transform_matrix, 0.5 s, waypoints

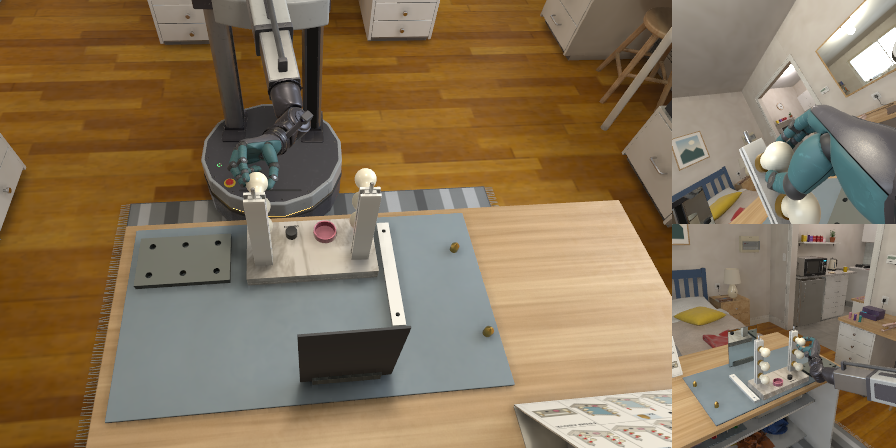R 816 44 242, 99 9 -7, 11 -87 48, 36, tips 16 17 122, 23 69 123, 6 68 123, -8 28 65, -17 31 57. Base. Camera 1414 148 973, -56 6 -83, 4 100 5
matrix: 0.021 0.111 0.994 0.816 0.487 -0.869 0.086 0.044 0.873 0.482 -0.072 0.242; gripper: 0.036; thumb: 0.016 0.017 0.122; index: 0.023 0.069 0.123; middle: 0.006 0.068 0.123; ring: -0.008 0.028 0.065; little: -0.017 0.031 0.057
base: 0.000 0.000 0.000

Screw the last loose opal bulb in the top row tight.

matrix: 0.084 0.101 0.991 0.816 -0.529 -0.838 0.130 0.045 0.844 -0.536 -0.017 0.238; gripper: 0.022; thumb: 0.018 0.041 0.116; index: 0.022 0.057 0.121; middle: 0.006 0.055 0.119; ring: -0.008 0.028 0.064; little: -0.016 0.031 0.058
